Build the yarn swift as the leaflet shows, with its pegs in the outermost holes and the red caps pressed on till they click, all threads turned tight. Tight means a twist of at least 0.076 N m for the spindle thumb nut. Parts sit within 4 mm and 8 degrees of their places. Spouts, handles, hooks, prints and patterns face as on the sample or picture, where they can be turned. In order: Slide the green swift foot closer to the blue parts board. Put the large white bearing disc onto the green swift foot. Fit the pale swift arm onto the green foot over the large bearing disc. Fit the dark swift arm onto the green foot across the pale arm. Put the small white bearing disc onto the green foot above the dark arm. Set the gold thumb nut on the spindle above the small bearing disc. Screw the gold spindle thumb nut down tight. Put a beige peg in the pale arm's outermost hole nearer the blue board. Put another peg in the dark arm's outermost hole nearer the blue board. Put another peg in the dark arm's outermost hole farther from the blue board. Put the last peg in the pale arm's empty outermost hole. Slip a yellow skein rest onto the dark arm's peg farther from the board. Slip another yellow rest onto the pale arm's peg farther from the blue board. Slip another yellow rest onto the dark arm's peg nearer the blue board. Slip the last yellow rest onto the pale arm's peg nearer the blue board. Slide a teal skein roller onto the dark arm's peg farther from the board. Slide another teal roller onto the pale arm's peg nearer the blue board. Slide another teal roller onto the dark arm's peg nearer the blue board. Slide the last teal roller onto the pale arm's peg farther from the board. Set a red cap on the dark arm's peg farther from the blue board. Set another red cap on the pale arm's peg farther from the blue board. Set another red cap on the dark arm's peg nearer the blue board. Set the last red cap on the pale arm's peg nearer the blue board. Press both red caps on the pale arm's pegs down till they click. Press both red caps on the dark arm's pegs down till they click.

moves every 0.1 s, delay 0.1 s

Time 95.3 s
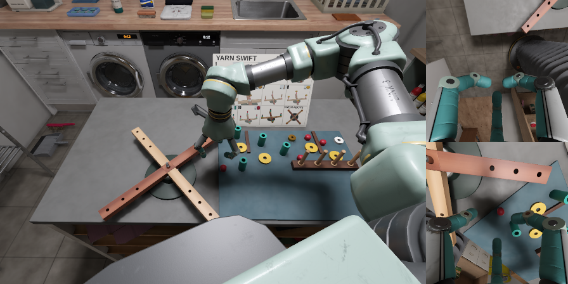C550 R505628348499600500595500532058t500454646i529516636m473516634e570547343 L390584278500600500590500543022t500519633i517490633m484490633e358531215 E476550

R578494519500519500500t500512488i498499498m503499499
R578494520500519499500t500510493i498499499m500500499
R578494519500518499500t500507500i490495496m507496496
R577494520500518499500t500495503i499499500m501499500
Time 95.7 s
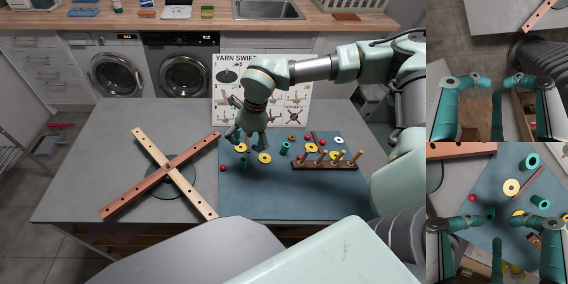C550 R531626355499600500599500510040t500471635i523513632m476514632e595547332 L389584279500600500590500543022t500519633i517490633m484490633e358531215 E476550

R577493519500518500500t500498499
R578494519500518500500t500501496
R578494519500518500500t500505496
R578494519500518500500t500507496i491495495m509495495
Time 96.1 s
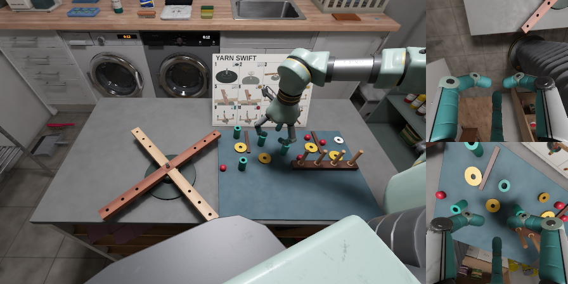C550 R554625361499600500600501492041t500470633i524514632m476514632e610548320 L389584279500600500590500543022t500519633i517490633m484490633e358531215 E476550

R577494519500518499500t500501499i500501500m499500500
R577494519500518499500t500500501m498501501
R577494519500518499500
R577496519500518500500
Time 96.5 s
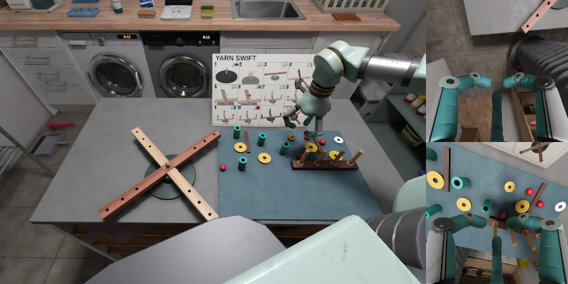C550 R574623367499600500597501475038t500472633i523514632m477513632e616549313 L389584279500600500590500543022t500519633i517490633m484490633e358531216 E476550

R577500519500518500500
R576505519500518500500
R575513519500518499500
R572521518500517499500e495503508
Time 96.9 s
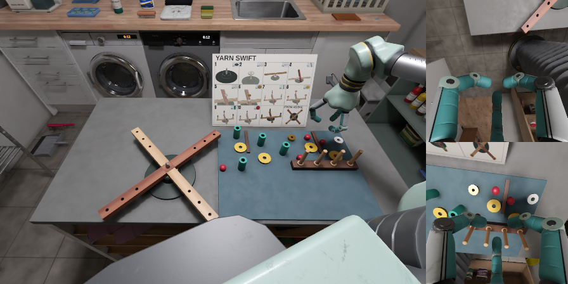C550 R598624373499600500591501458040t500472633i524514632m476514632e621551307 L389584279500600500590500543022t500519633i517490633m484490633e358531216 E476550

R565534516501516499500e490506515
R555544513501513499500e484510522
R541549509501510499500
R527548506501507499500
